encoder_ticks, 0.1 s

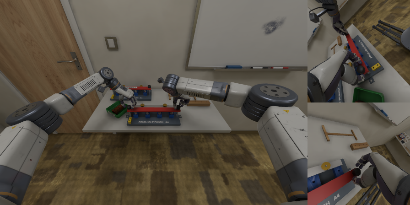R joints 95 23 -99 82 61 -97 111, 649 -154 98, 0 0 -100, 60 -80 0, 35, tips 15 22 124, 24 72 125, 6 72 125, -10 40 63, -21 39 57. L joints 83 30 -76 56 113 -81 -70, 648 162 97, -1 1 -100, 6 100 1, 35, tips 15 -22 124, 24 -72 126, 7 -72 126, -10 -41 61, -21 -39 57. Torso joints 560. Base. Head 0 38. Camera 137 1 528, 79 0 -62, 0 -100 0
3124,2312,924,2983,2740,939,3315,35,15,22,124,24,72,125,6,72,125,-10,40,63,-21,39,57,2989,2393,1180,2691,3338,1121,1257,35,15,-22,124,24,-72,126,7,-72,126,-10,-41,61,-21,-39,57,560,0,0,2048,2050,2482

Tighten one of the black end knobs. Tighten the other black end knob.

3130,2405,922,3088,2697,1111,3079,35,15,22,124,24,72,125,6,71,125,-10,40,65,-21,39,59,2999,2494,1127,2891,3238,1333,1632,35,15,-22,124,24,-72,126,7,-72,126,-10,-41,63,-21,-39,59,560,0,0,2048,2050,2482
